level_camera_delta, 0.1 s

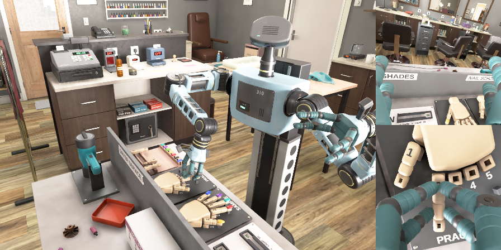R 13 654 919, -28 96 -9, -32 0 95, 0, tips 19 -7 130, 19 8 130, -19 14 131, -19 -13 131. L 320 310 606, -96 7 -26, -27 -24 93, 112, tips 19 66 131, 19 -66 131, -19 -66 131, -19 66 131. Base. Camera 704, 1 42 91, 100 -1 0

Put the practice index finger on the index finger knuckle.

R500506500t500512494i500481490m500476488r500524488 L500500500500500500500 B500500500
